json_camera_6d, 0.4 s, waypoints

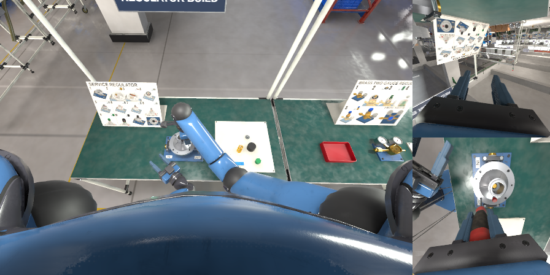R -93 8 788, -1 45 89, -14 -88 45, 30. L -251 115 801, -75 -60 27, -64 56 -53, 49. Base. Camera 942, 0 -45 -89
{"right": {"position": [-0.093, 0.008, 0.788], "rotation": [-0.989, 0.126, -0.071, -0.144, -0.882, 0.448], "gripper": 0.030}, "left": {"position": [-0.251, 0.115, 0.801], "rotation": [-0.167, 0.567, 0.807, -0.640, 0.561, -0.526], "gripper": 0.049}, "base": [0.000, 0.000, 0.000]}

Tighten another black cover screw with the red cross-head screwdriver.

{"right": {"position": [-0.093, 0.011, 0.790], "rotation": [-0.834, -0.493, 0.247, 0.551, -0.744, 0.378], "gripper": 0.001}, "left": {"position": [-0.251, 0.114, 0.801], "rotation": [-0.167, 0.567, 0.807, -0.640, 0.561, -0.526], "gripper": 0.049}, "base": [0.000, 0.000, 0.000]}
